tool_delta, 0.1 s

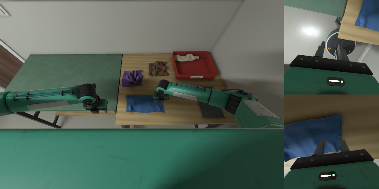R 132 781 386, 1 100 1, 100 -1 1, 44. L -244 635 248, -1 100 0, 100 1 1, 41. Base. Head 0 60. Camera 817, 0 87 50, 100 0 0

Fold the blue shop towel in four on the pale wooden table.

R499499510 L500500500500500500500 B500500500 E500500
